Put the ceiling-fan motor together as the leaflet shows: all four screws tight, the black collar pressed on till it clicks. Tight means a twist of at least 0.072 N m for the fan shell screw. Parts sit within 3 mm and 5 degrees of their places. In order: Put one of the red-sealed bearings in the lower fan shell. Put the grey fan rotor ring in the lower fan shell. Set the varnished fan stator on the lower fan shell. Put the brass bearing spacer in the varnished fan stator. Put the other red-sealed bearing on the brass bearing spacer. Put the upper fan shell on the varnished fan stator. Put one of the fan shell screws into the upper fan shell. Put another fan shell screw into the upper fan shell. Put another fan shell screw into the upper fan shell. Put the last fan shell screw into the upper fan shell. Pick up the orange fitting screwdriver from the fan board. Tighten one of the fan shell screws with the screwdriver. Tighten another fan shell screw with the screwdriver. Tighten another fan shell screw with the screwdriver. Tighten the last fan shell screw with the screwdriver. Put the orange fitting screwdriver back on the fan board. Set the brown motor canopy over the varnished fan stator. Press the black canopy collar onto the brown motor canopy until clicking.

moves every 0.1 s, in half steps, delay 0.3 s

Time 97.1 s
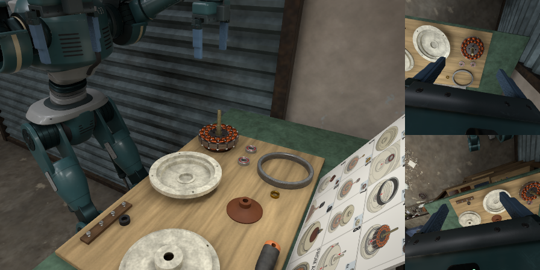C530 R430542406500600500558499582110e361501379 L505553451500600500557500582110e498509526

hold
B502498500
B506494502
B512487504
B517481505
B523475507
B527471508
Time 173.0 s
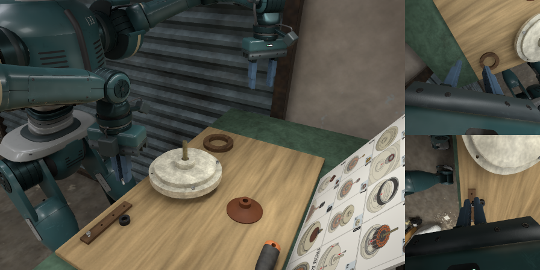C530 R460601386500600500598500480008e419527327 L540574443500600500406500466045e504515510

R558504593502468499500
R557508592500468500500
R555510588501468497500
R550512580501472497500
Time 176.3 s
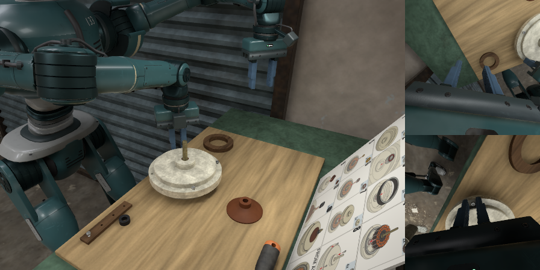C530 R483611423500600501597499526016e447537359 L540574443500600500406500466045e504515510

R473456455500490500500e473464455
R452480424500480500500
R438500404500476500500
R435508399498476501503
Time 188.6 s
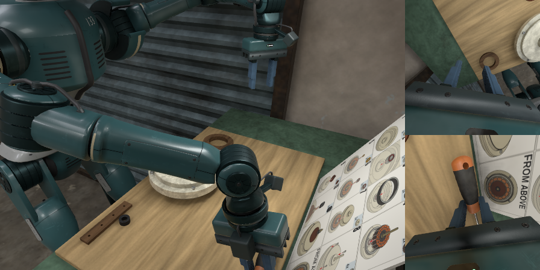C530 R525613331524597491584474453027e438547343 L538571441500600500406500466045e504514510

R484416551513498495500e470446469 L456440433
R479414566524496490500e464452463 L455450436500498500500
R476418580537496487500e452464459 L460464445500486500500
R473424588544494483500 L468476454500472500500
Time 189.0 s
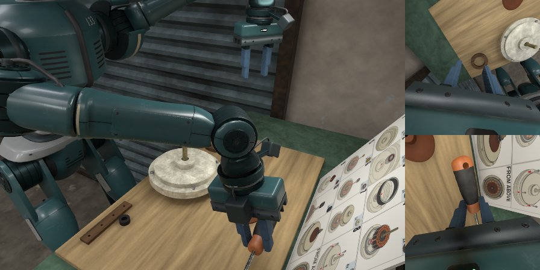C530 R522599338527596495584474452027e433537338 L530560430500600500406500466045e503508501

R472432598553492480500 L472482456500466500500e487474463
R469442605558492477500 L471486459498464501503
R469456607565492475500 L470488457500462500500
R470464609566492474500 L472490456500460500500
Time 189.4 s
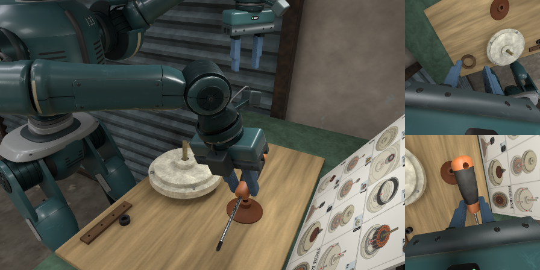C530 R517583356537590524583479449027e423532329 L523554419500600500413500451045e501503492

R471478604568490473500 L471494455500462500500
R470486597570490472500 L470496453500462500500
R472494586568492473500 L468498454500462500500
R477496574568492473500 L468496454500462500500
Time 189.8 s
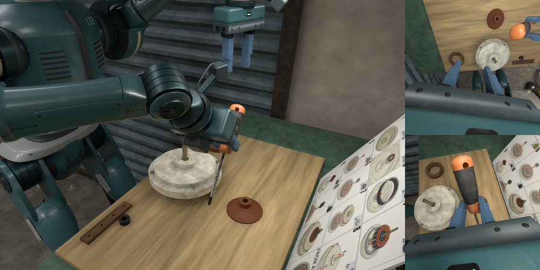C530 R510575378548562562584488447027e412544321 L517552410500600500430500429048e499499484

R487498548564492474500 L468496454498462501500
R494498522557494478500 L468496454497462499503
R499500503536498486500 L468498454499462498500
R500500500515500494500 L471498459500464500500
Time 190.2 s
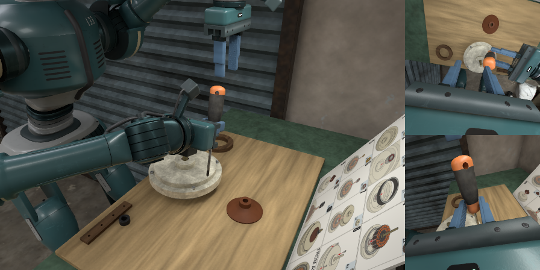C530 R505574393551517584586497449027e406570324 L510551401500600500452500412048e496497475

L482498474500478500500
hold
hold
hold
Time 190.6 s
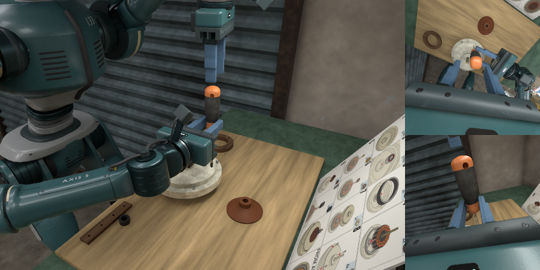C530 R505574393551500586586500449027e405579328 L504550392500600500473500404051e493495467

hold
hold
L499516498
L497534495e502504496
L497550495
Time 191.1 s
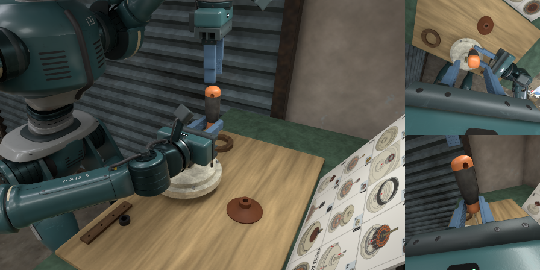C530 R505574393551500586586500449027e405579328 L505550392500600500473500404051e493495467

L498556497
L500562500
L500558500
L500546500
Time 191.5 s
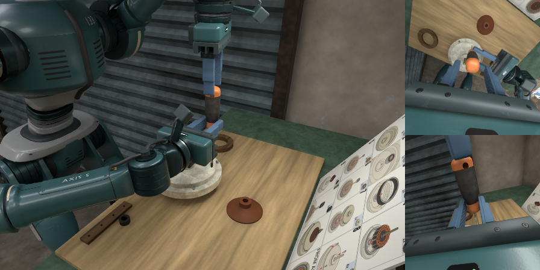C530 R505574393551500586586500449027e405579328 L504561392500600500473500404051e494497466

L500530500
L500516500
L500506500
hold
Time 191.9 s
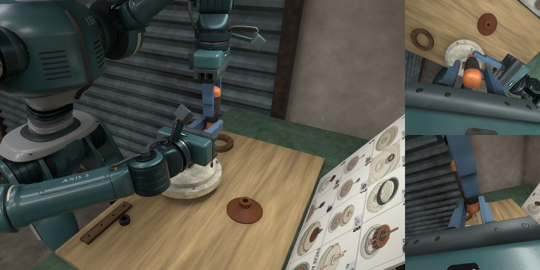C530 R505574393551500586586500449027e405579328 L504569392500600500473500404051e496500466

L500498500500500500460
L500498500500500500460
L500500500500500500460
L500500500500500500463
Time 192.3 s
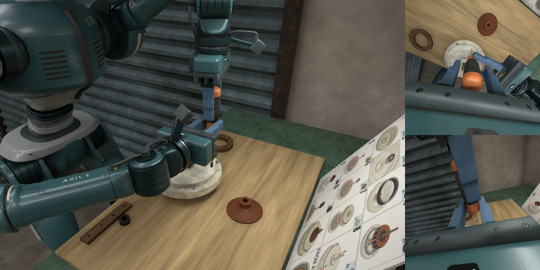C530 R505574393551500586586500449027e405579328 L504570392500600500473500404046e496501466

hold
hold
hold
hold
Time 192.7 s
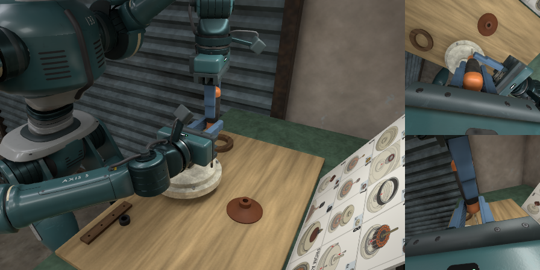C530 R505574393551500586586500449027e405579328 L504570392500600500473500404029e496501466

R501500502500498500517
hold
R500500500500500500500
hold
R494500490
R484500473
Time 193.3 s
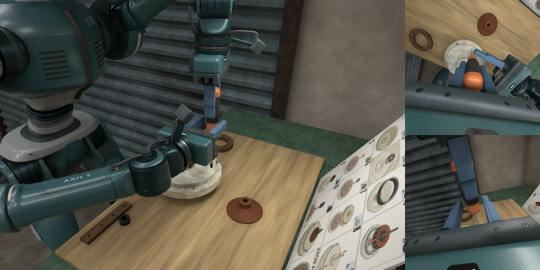C530 R505574394550500586586500450044e405579328 L504570392500600500473500404029e496501466

R476502456 L500500504500480500500
R475502450 L502500511500448500500
R481500444 L507498524500424500500
R489502432 L512498539500416500500e488472531
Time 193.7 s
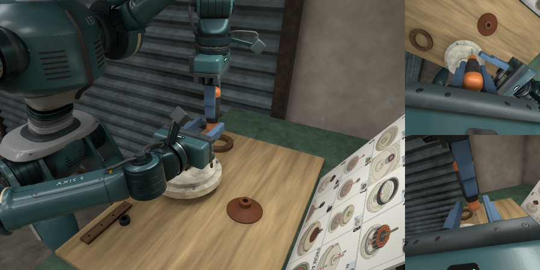C530 R503574388550500586586500450044e401579327 L504570392500600500478500402029e496500466

R498504422 L513500548500416500500e488470538
R504502414 L514502550498414501500e501484544
R506502417 L513502546500414500500e510496543
R507502430 L511506538500416500500e512504535
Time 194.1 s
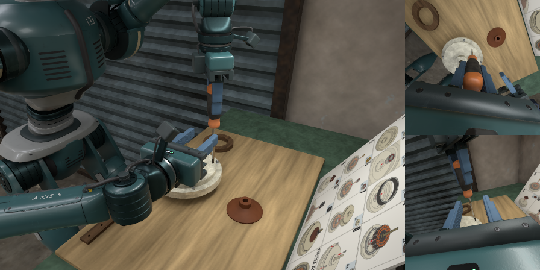C530 R500575375550500586586500450044e397578324 L506570399500600500535500406029e494495471

R505502453 L507508524500414500500
R502500480 L501508509500414500500
R501500495 L498506501501434502500
L500502500500466500500
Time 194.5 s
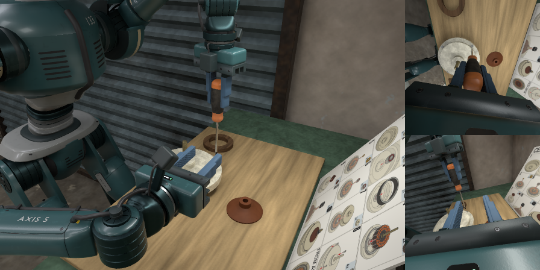C530 R501575360550500586586500450044e399576324 L508571407500600499583499444029e496495479

hold
L500500500500500500500
hold
L500504500
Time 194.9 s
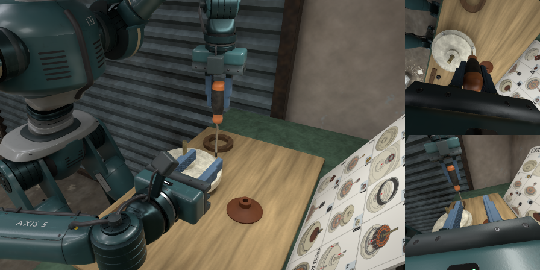C530 R501575359550500586586500450044e399575324 L508572407500600500596500471029e494493478

L502508499499500498500
L502514499
L500514500
L500514500
L500514500
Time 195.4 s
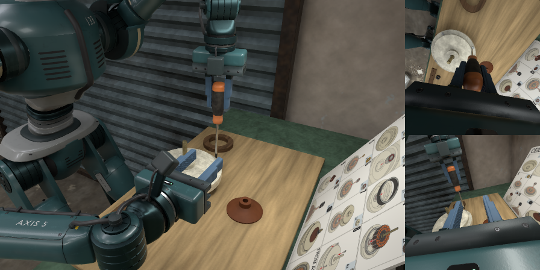C530 R501575359550500586586500450044e399575324 L509573407501600499596499471029e494494477

L500512500
R500500500
L500510500
hold
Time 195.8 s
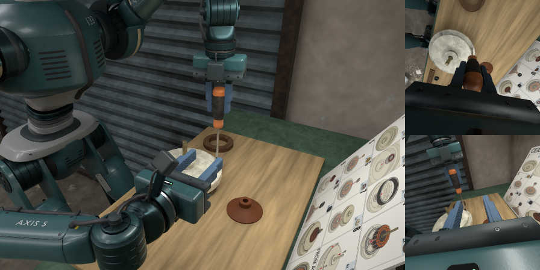C530 R501575360550500586586500450044e399575324 L509576407501600500596499471029e495494477

L500510500500500500500
hold
hold
hold
hold
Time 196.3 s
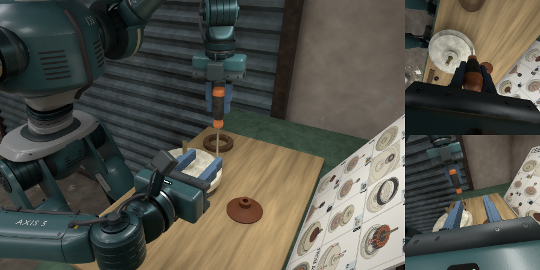C530 R501575360550500586586500450044e399575324 L509576407501600500596499471029e495494477

hold
L500508500500508500500
L500508500500548500500
L501508502500594500500
L503508501500616500500
L503508501501622502500
L503508501500624500500
